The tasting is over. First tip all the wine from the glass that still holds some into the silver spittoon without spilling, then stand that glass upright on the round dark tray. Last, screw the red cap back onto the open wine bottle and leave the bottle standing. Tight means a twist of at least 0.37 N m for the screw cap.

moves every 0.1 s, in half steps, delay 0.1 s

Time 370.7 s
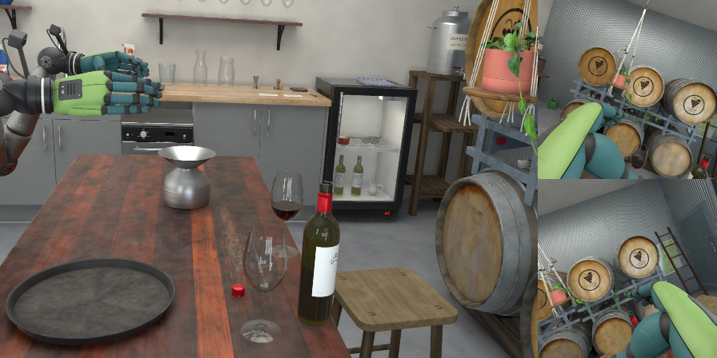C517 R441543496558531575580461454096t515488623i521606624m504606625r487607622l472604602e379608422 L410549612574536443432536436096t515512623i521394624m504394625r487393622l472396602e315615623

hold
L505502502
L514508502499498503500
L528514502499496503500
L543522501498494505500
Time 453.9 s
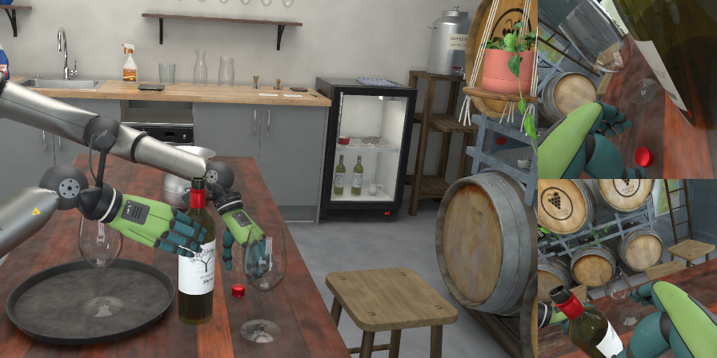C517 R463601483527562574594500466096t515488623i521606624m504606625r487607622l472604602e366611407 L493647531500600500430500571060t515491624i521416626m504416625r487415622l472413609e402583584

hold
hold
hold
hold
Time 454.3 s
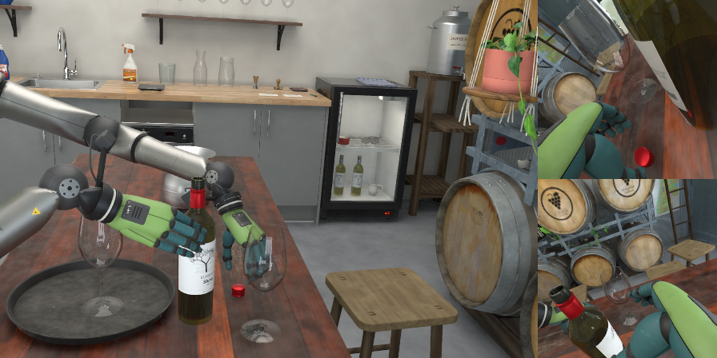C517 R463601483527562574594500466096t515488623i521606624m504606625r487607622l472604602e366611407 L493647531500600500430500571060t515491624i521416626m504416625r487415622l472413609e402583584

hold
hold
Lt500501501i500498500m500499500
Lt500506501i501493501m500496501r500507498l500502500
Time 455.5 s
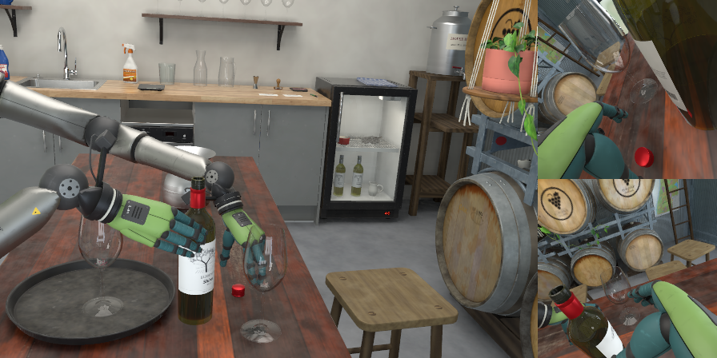C517 R463601483527562574594500466096t515488623i521606624m504606625r487607622l472604602e366611407 L493647531500600500430500571096t515512623i524394624m506394625r490460570l478461561e402583584

Lr500500498
R501500502 L500502500t500497501i500503501m500503500r500500498l500500499
R504504509 L501508502t500492501i500509501m500509500
R508510521 L500518504t500488501i500511501m500512500
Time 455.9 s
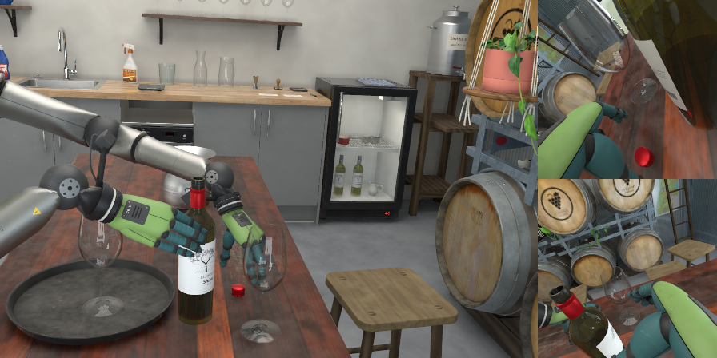C517 R463601483527562574594500466096t515488623i521606624m504606625r487607622l472604602e366611408 L493647532500600500430500571096t515510624i523396625m506396625r490460567l479461559e402583584

R514520533 L500530504t500488500i500512500m500512500
R520528544 L500536504t500489500i500511500m500512500
R523536555 L500536504t500489500i500511500m500512500
R524542562 L500532504t500494500i500502500m500503500r500500499
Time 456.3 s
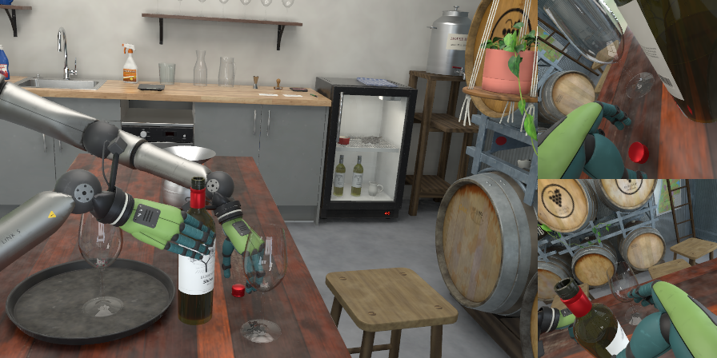C517 R467606491526562574594500466096t515488623i521606624m504606625r487607622l472604602e369613414 L493653533500600500430500571068t515495624i523413626m506412625r490460567l479461559e402586582

R521538555 L500520500t501484499i500506500m500506499r500500497l500499498
R516534546 L502512499t500497500i500503500m500503500r500500499l501500500
R513526534 Lt500492499i500506499m500506499
R509520522 Lt500505500i500500499m500501500l500500501
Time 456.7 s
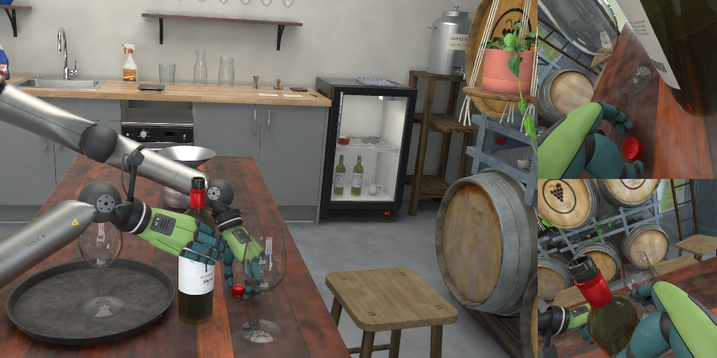C517 R471614503526562574594500466096t515488623i521606624m504606625r487607622l472604602e372616424 L493658533500600500430500571050t515484624i523419626m506418625r490460565l479461559e401588579

R504512513e504500507 Li500499500l500500501
R504506507
R501502502
hold
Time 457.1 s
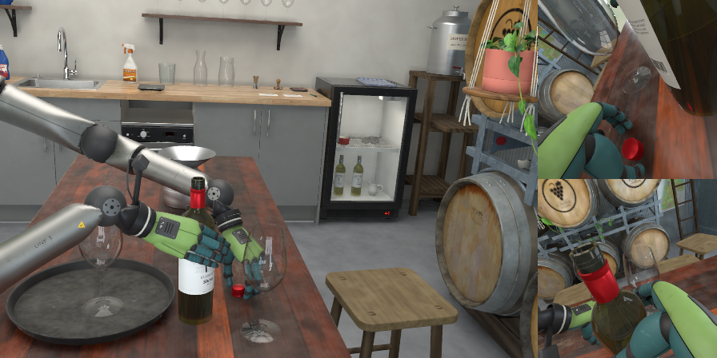C517 R472616505527562574594500466096t515488623i521606624m504606625r487607622l472604602e373617427 L493658533500600500430500572054t515487624i523418625m506419625r490460566l479461560e401588579

hold
R500500500
hold
hold
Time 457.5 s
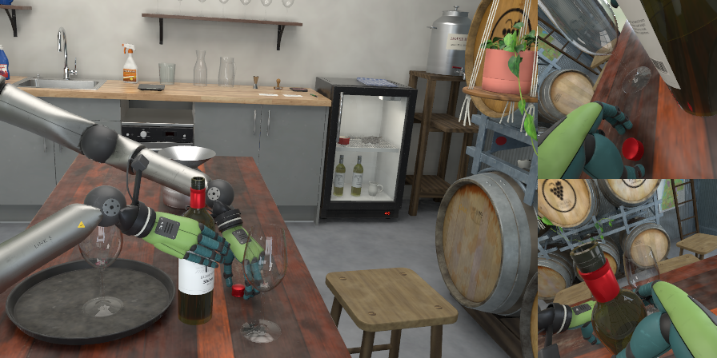C517 R472616505527562574594500466096t515488623i521606624m504606625r487607622l472604602e373617427 L493658533500600500430500572054t515488624i523418625m506419625r490460566l479461560e401588579

L500502500
hold
hold
hold
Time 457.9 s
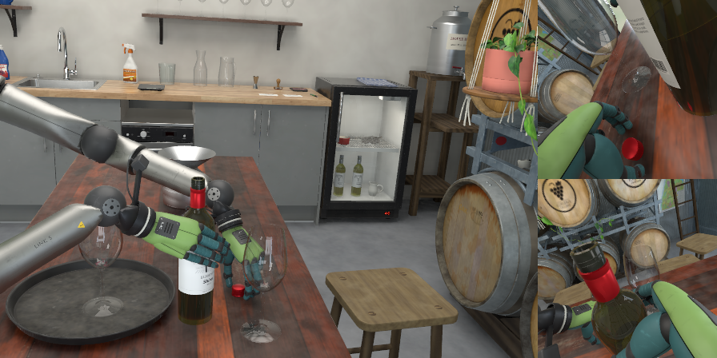C517 R472616505527562574594500466096t515488623i521606624m504606625r487607622l472604602e373617427 L493658533500600500430500572054t515488624i523418625m506419625r490460566l479461560e401588579

hold
hold
hold
L500504500
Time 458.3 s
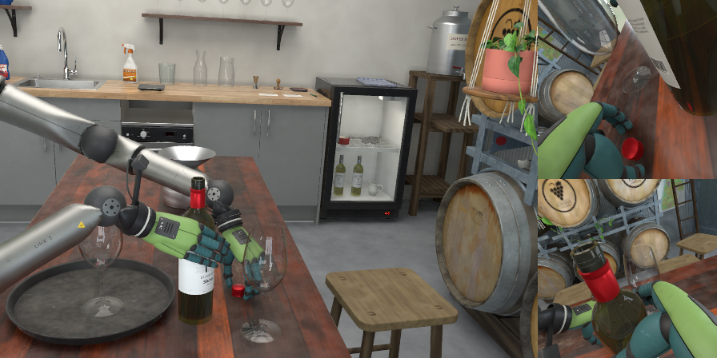C517 R472616505527562574594500466096t515488623i521606624m504606625r487607622l472604602e373617427 L493658533500600500430500572054t515488624i523418625m506419625r490460566l479461560e401588579

L500508500
L500510500
L500510500
L498500501
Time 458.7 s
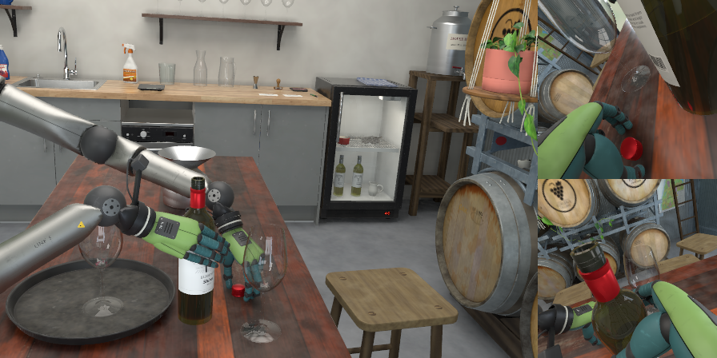C517 R472616505527562574594500466096t515488623i521606624m504606625r487607622l472604602e373617427 L493659533500600500430500572055t515488624i523418625m506419625r490460566l479461560e401588578

hold
hold
hold
hold
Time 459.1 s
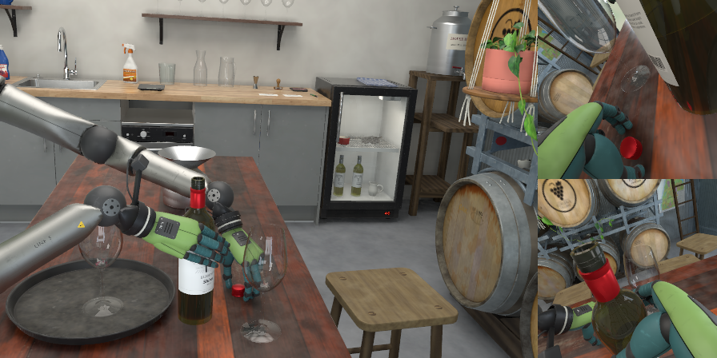C517 R472616505527562574594500466096t515488623i521606624m504606625r487607622l472604602e373617427 L493659533500600500430500572054t515488624i523418625m506419625r490460566l479461560e401588578

hold
L500496500t500499500
L500494500
hold
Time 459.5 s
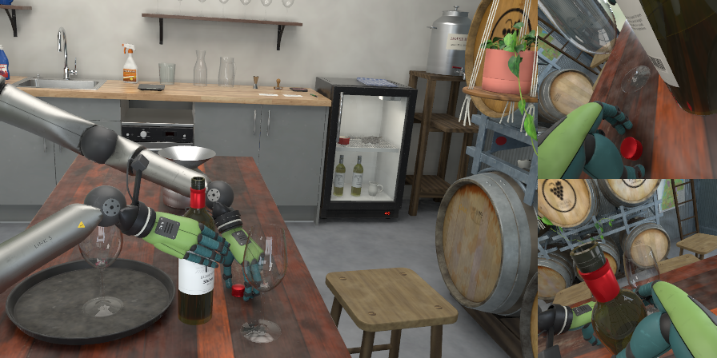C517 R472616505527562574594500466096t515488623i521606624m504606625r487607622l472604602e373617427 L493658533500600500430500571054t515488624i523418625m506419625r490460566l479461560e401588578

hold
hold
Rt500505501i500495501m500495500r500495500l500497502 Lt500495500i500505500m500504500
hold
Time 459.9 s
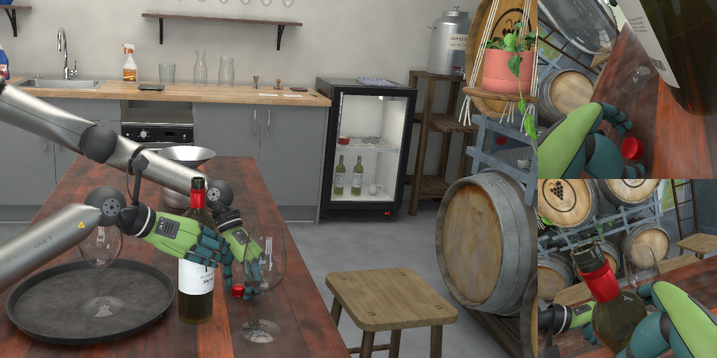C517 R472616505527562574594500466096t515488623i521605624m504606625r487606622l472604602e373617427 L493658533500600500430500572053t515487624i523419625m506419625r490460566l479461560e401588579

Rt500504501i500495501m500495500r500495500l500497502 Lt500495500i500505500m500504500
Rt500506500i500495500m500495500r500495500l500496502 Lt500496500i500505500m500504500
Rt500506500i500495500m500495500r500495500 Lt500496500i500505500m500504500
Rt500505500i500496500m500495500r500495500l500497501 Li500505500m500504500
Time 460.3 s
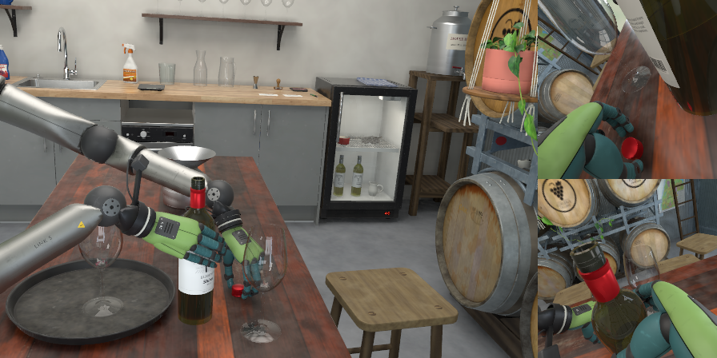C517 R472616505527562574594500466087t515496624i521597626m504599625r488599622l472599605e373617427 L493658533500600500430500572041t515481624i523426625m506425625r490460566l479461560e401588579

Rt500505500i500496500m500495500r500495500 Lt500497500i500505500m500504500
Rt500505500i500495500m500495500r500495500l501500500 Lt500496500i500505500m500504500
Rt500505500i500496500m500495500r500495500l500496502 Li500505500m500504500
Rt500501500i500496500m500495500r500495500l500491504 Lt500496500i500505500m500504500
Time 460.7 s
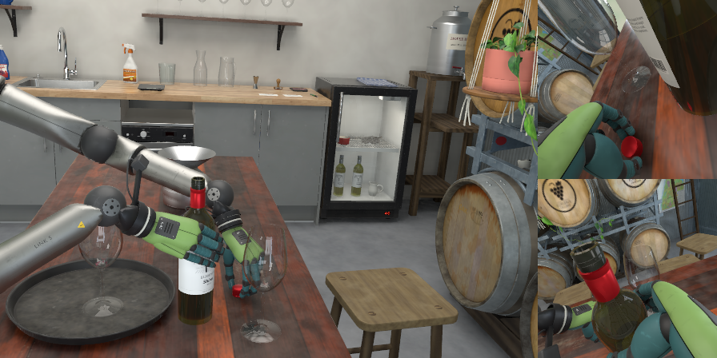C517 R472616505527562574594500466075t515502624i521591625m504592625r488592622l472598606e373617427 L493658533500600500430500572031t515477624i523432625m506430625r490460566l479461560e401588579

Rt500499500i500495500m500495500r500495500l500487503 Lt500496500i500505500m500504500
Rt500499500m500495500r500495500l501491501 Lt500501500i500501500m500504501
Ri500496500m500495500r500495500 Lt500497499i500503499m500501500
Rt500502500i500499500m499500500r500495500 L500500500t501488497i499506498m500503498r500499498l500500498
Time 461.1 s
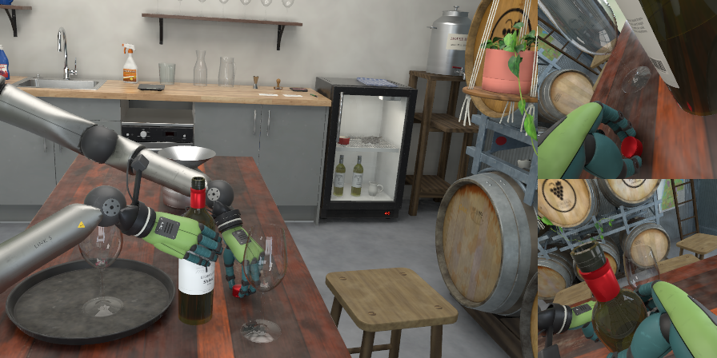C517 R472616505527562574594500466071t515501624i521587625m504587625r488586622l473584609e373617427 L493658533500600500430500572027t515477624i524435626m506434626r490460566l479461560e401588579

Rt500514501i500494500m500498500 Lt501479495i499509497m500506497r500500497
Rt501527499i500489499m500494499 Lm500507497r500500497l501500497
Rt502535497i500483499m501491499r500496500 Li499510497m500508497r500500497
Lt502482495r500500497l501499497
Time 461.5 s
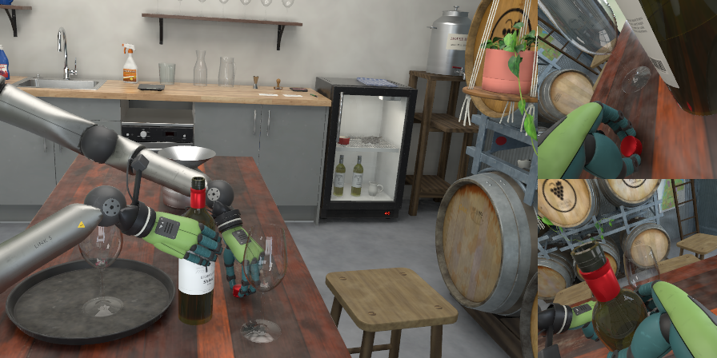C517 R472616505527562574594500466067t515504625i521586625m504586625r487585622l473584609e373617427 L493658533500600500430500572024t515474624i524435625m506434625r490460563l479461557e401588579

Rt502533496i499482499m500489499l500498500 Lr500500497
Ri499482498 Lm499508497r500500497l500500498
L500494500i498510497r500499497l500500498
Rr501495500 L500484500
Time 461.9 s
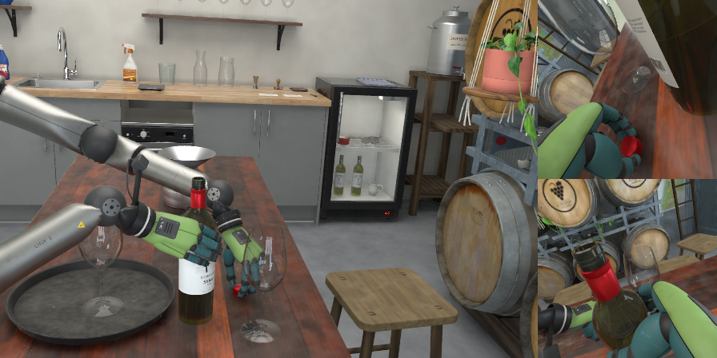C517 R472616505527562574594500466066t516504625i521585625m504586625r487585622l473582609e373617427 L493657533500600500430500572024t515474624i524436625m506434625r490460559l479460554e401588579

L499466503
L499444503t503482495r499499499l500499498
L500422504
L498404505
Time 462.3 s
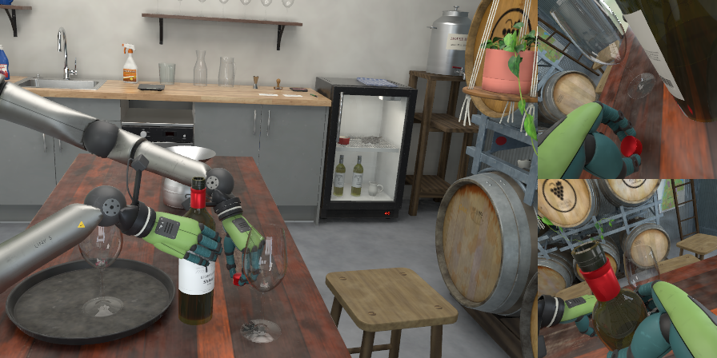C517 R472616505527562574594500466066t516504625i521585625m504586625r488585622l473582609e373617427 L493648533500600500430500572024t515474624i524436625m506434625r490459557l479460552e401586583

L496398504t502481495i498511497m500508497r500499499l500499499e505452538
L497392504t502480494m500509497
L496396502501496502500t502479494i498512497r500499499
L496402502501490502500
